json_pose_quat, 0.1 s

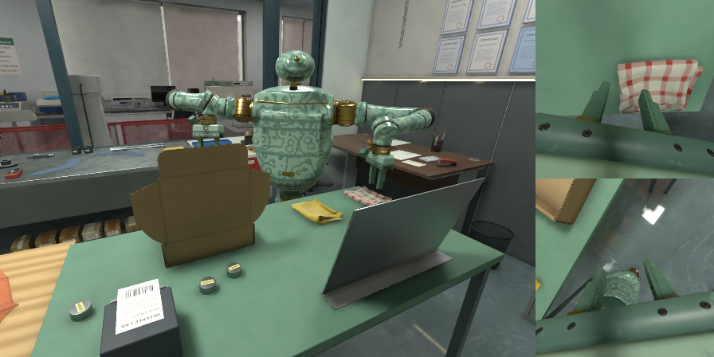R 410 -289 193, 23 3 -97, -7 -100 -5, 54. L 334 360 104, -3 0 -100, -92 -39 2, 43. Base. Camera 1371 140 475, -92 -18 -34, -20 98 1
{"right": {"position": [0.410, -0.289, 0.193], "rotation": [0.022, -0.992, 0.039, -0.117], "gripper": 0.054}, "left": {"position": [0.334, 0.360, 0.104], "rotation": [0.008, 0.833, -0.553, -0.010], "gripper": 0.043}, "base": [0.000, 0.000, 0.000]}

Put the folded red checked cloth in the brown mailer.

{"right": {"position": [0.397, -0.346, 0.203], "rotation": [0.014, -0.991, 0.078, -0.108], "gripper": 0.060}, "left": {"position": [0.320, 0.377, 0.109], "rotation": [0.019, 0.876, -0.482, -0.012]}}
